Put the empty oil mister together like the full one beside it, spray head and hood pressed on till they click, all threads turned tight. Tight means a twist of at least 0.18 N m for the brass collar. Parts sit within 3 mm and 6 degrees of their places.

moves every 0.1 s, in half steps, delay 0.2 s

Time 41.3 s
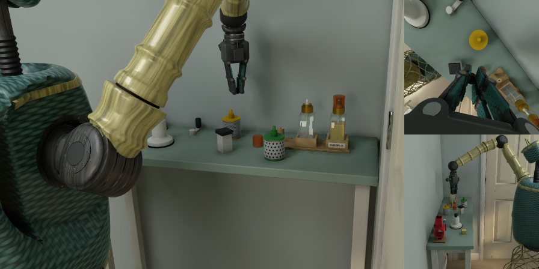C520 R529584594500600500599500511013e520479483

R627498475499542498500e525516487
R625502476499542498500e529520492
R622504479499542498500e525522499
R605508483499538498500
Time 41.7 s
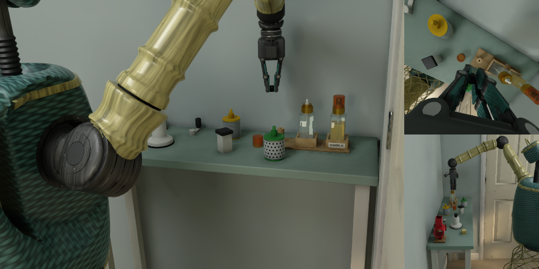C520 R557584588500600500598500478013e525483480

R581514489499530498500
R554514495501520497500
R530514500501512497500
R511508502
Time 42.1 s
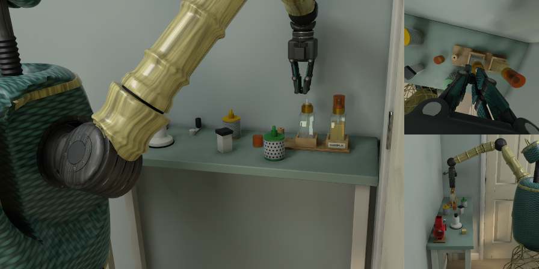C520 R576586585500600500590500456013e530487482

R501502504
R498500501500500500500
hold
hold
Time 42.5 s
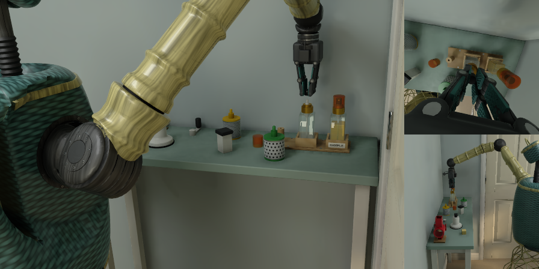C520 R578587585501600500589499454013e530487483

hold
hold
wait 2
R499500503500498500500
R497504503500492500500
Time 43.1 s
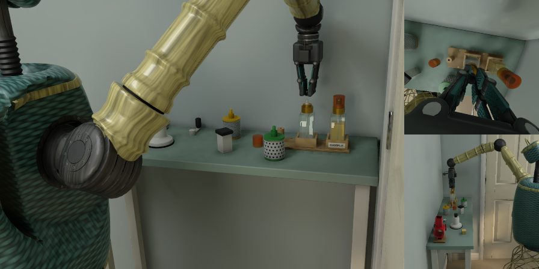C520 R578587585500600500589500454013e530487483

R496506501500488500500
R498508501500486500500
R500510500500488500500
R500512500
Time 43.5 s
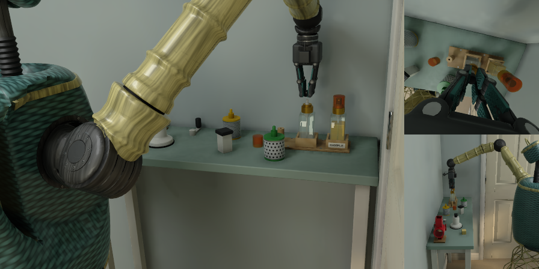C520 R577589585500600500592500461013e531488483

R500512500
R499512498
R497512499
R500516500
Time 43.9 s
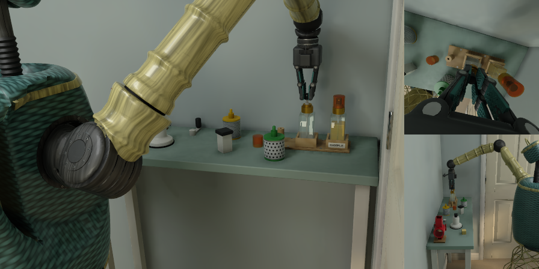C520 R577591585500600500593500464013e532489483

R500522500
R500526500
R500532500
R500536500
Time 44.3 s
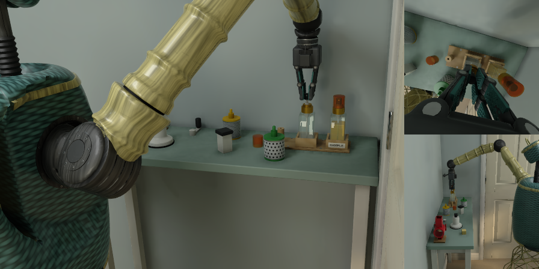C520 R577591585501600500593499464013e532489483

R503504501500500500500
R501502502
hold
R497498499
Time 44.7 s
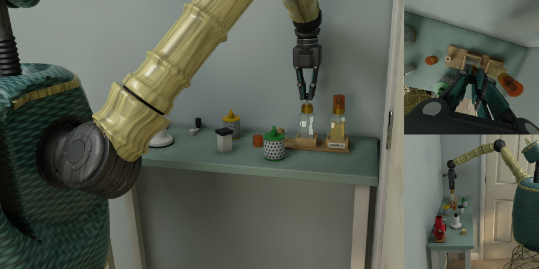C520 R578591585501600500593499464013e531489483

hold
hold
R497506499499500503500
R497510499
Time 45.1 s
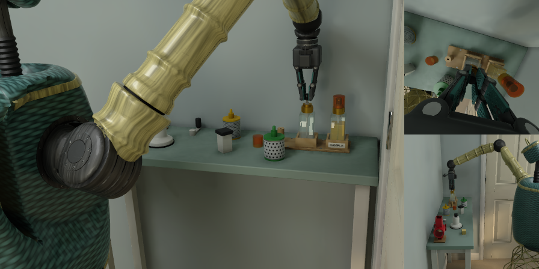C520 R578591585501600500593499464013e531489483

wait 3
R500502500
R498498501
R499496503
hold
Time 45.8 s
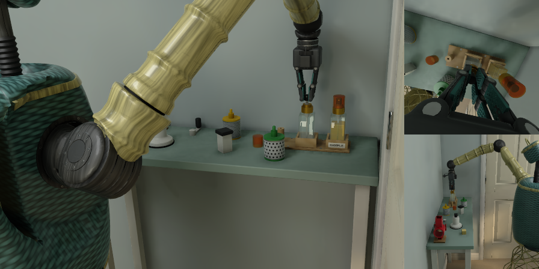C520 R577591585500600500593500464013e532489483

R498500501
R498504501
R498506501
R498508501
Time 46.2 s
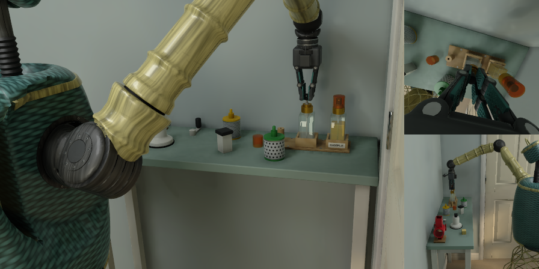C520 R577591585500600500593500464013e531489483

R500508500
hold
hold
hold
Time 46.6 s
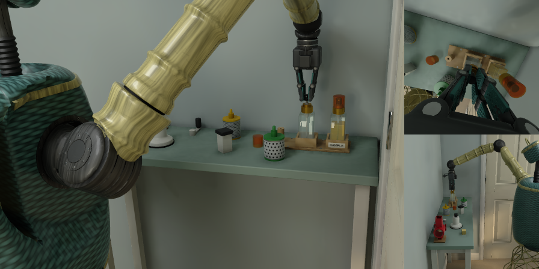C520 R577592585500600500593500464013e532489483

R499502503
R499498503
R498496501
R500496500
R500500500
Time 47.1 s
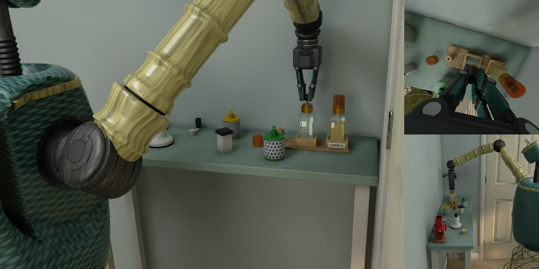C520 R577591585500600500593500464013e531489483

R500504500
R498506501
R498508501
hold
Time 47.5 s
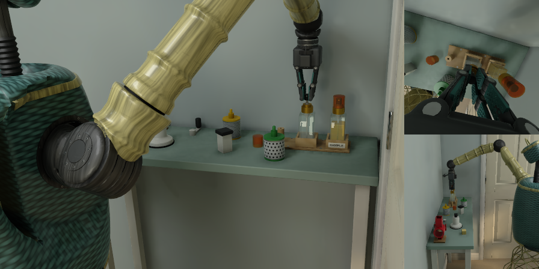C520 R577591585500600500593500464013e531489483

hold
R499502503
R499498503
hold
R500496500
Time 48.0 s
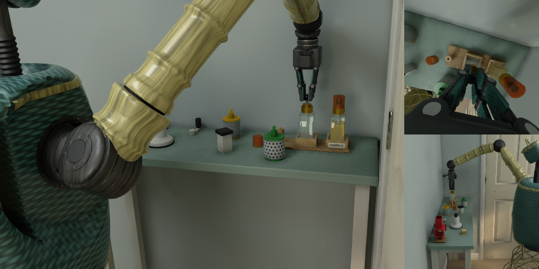C520 R577591585500600500593500464013e531489483

R500500500
R498504501
R498506501
R498508501
